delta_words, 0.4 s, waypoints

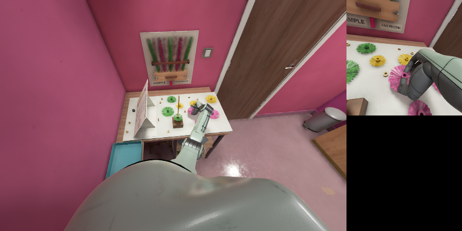R 180 828 666, -36 92 14, 35 -1 94, 7, tips 23 37 128, 24 72 130, 8 53 80, -13 50 71. Base. Head -27 53. Camera 901, 0 80 60, 100 0 0

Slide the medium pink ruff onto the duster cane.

R left 21 up 89 near 18 ccw 4 close 7t500505498i501494498m500501496r500501498
